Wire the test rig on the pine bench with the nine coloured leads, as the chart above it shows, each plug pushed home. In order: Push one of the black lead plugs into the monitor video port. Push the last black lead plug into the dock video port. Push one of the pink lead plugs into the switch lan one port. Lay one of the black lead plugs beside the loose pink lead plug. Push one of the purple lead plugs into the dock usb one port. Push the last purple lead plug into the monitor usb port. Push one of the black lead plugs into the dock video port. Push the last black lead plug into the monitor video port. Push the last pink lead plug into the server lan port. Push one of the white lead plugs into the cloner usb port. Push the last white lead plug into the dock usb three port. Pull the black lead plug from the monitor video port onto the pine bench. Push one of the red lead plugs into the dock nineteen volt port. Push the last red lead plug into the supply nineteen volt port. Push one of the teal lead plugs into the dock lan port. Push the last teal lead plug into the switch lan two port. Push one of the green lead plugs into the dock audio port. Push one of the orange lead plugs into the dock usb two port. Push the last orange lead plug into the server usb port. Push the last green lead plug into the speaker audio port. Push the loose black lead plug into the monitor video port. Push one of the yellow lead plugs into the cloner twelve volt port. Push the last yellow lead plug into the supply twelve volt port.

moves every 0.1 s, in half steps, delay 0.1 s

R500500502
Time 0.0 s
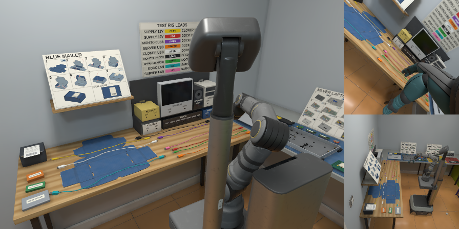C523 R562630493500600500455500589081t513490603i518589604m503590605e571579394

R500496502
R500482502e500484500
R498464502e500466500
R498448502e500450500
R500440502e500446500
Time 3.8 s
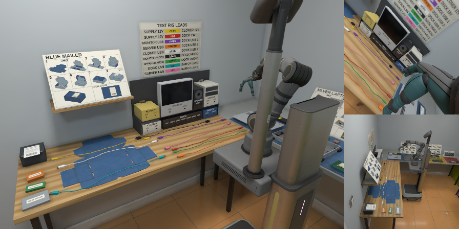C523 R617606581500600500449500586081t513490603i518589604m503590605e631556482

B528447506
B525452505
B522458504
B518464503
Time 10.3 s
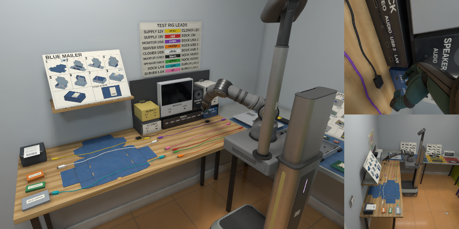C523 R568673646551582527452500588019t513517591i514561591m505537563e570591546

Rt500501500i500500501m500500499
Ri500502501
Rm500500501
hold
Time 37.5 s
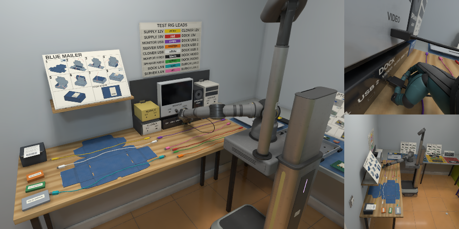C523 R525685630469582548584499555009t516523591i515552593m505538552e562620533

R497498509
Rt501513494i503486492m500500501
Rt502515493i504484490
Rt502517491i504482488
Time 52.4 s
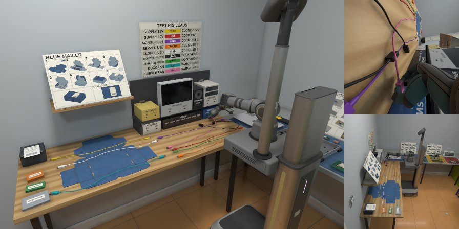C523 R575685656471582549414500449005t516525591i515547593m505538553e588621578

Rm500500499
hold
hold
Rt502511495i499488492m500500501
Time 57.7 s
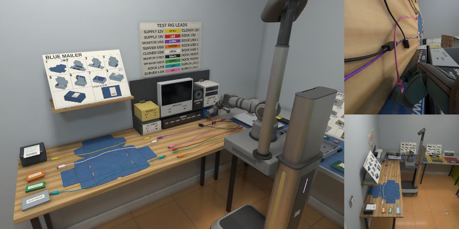C523 R571684661469581550416502445005t516525591i515547593m505538553e591621580

R494500511500492500500
R492498512500492500500
R490498514500494500500
R490498514500494500500
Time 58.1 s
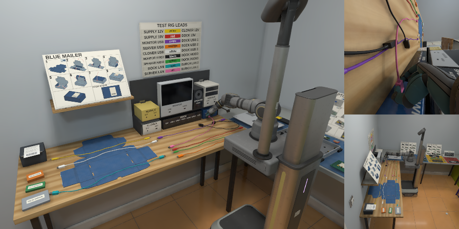C523 R571684662468581548419503442005t517525591i516547593m505538553e595622582

R488500514
R490500514500496502500
R490500512500496502500
hold
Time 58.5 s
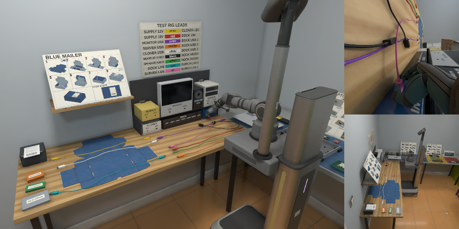C523 R570684663466581548420502440005t518525591i516548592m505538553e597623584

Rt500522486
hold
hold
R494500503
R498500498t499517491i504483488
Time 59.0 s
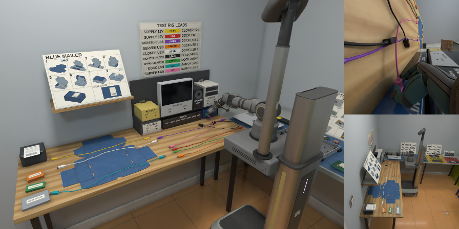C523 R570684663466581547421502439005t519525591i515548592m505538553e598623584

R499500496t499506498i501493497
R501500496t500499500i500501500
Rt500498500
R500500498i500502500
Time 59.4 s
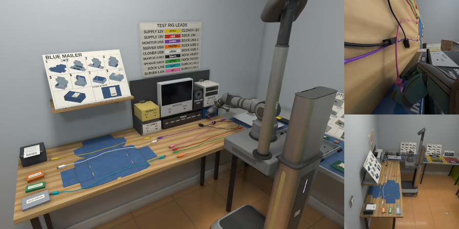C523 R570684663466581548421502439006t519524591i515548593m505538553e597623584

R500500498t500498499i500502499
Rt499495499i499507499m500500501
Rt497493499i499509499m500499504
Rt496496500i499507500m500500505
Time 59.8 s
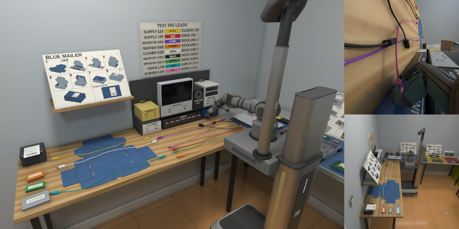C523 R570684662466581547421502439013t518520590i515553592m505538553e596623583

Rt497501500m500500505
R502496500t498504500m500500505
R504484497m500499504
R507468493t499499500i500503499m500499503
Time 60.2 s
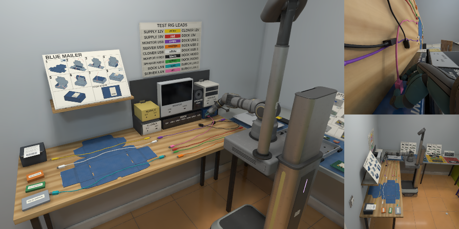C523 R570684662466581547421502439015t515520590i514558592m505537560e596622583

R509446484498504500500e467476486
R512432478496508501500m500500501e457464475
R515432473492516501500
R517440471490524502500
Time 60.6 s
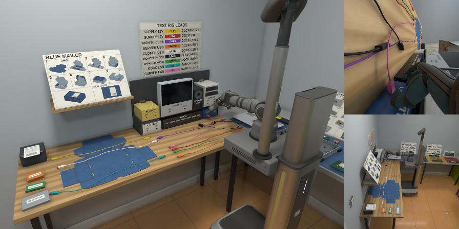C523 R572675659467581548419501441018t514519590i514561591m505537562e589617579

R516450465486534502500
R515450461482538503500
R517450458480542504500
R519450460480542504500
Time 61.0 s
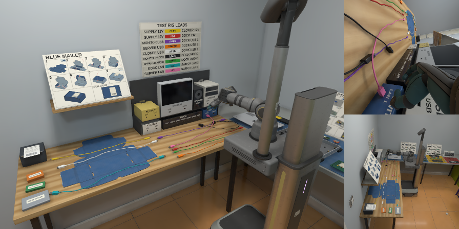C523 R575666653475585547409495459018t514518590i514561591m505537562e581608572

R519450460482542503500
R519450460482542503500e469462453
R519452460480542504500
R519452460481542505500
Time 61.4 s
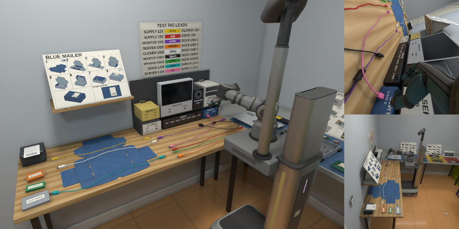C523 R579657646484589542402490485018t514518590i514561591m505537562e576601563

R519454460481542505500
R519458458482542503500
R517462456482544503500
R516466452482544503500e481476438
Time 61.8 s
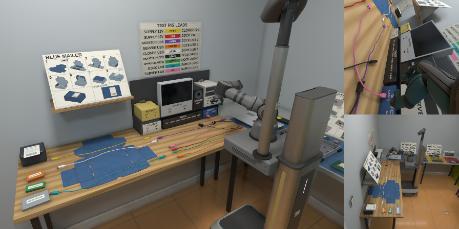C523 R582649638492593535402487512018t514518590i514561591m505537562e572594554

R516470451480542504500e481480438
R515474449480542504500e483486438
R513480447480542504500
R513484445482544503500
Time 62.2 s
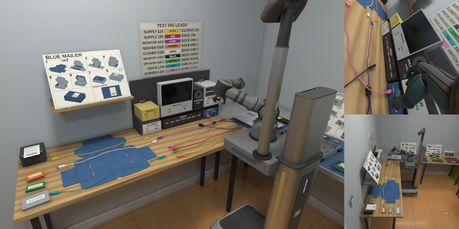C523 R585644629498597526409487539018t514518590i514561591m505537562e569590543

R512490443482542503500
R512494441482542503500
R509496446481542505500e490508431
R505498448481542505500
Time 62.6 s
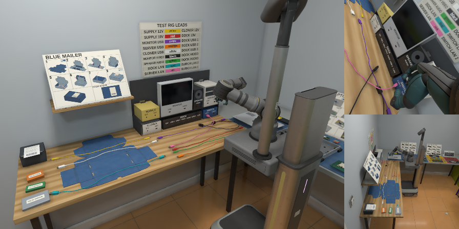C523 R587643618501599515423491563018t514518590i514561591m505537562e567590530

R499500460483542505500
R494500467483542505500
R486500478485542509500
R478498488488540512500
